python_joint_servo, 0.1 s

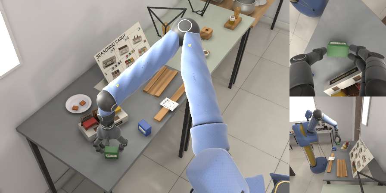R joints -28 121 21 132 -64 13 141, 533 -447 66, 0 0 -100, 99 12 0, 66, tips 0 -45 177, 15 43 178, -15 44 178. Torso joints 609. Base. Camera 217 375 1333, 12 -68 -72, -98 -18 0
arm.servo_j([-0.497, 2.108, 0.363, 2.295, -1.117, 0.219, 2.454])
arm.gripper.move(0.066)
arm.move_thumb(0.000, -0.045, 0.177)
arm.move_index(0.015, 0.043, 0.178)
arm.move_middle(-0.015, 0.044, 0.178)
torso.move(0.609)
base.move(0.000, 0.000, 0.000)

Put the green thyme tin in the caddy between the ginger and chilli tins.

arm.gripper.move(0.048)
arm.move_thumb(0.000, -0.030, 0.173)
arm.move_index(0.015, 0.033, 0.176)
arm.move_middle(-0.015, 0.033, 0.176)
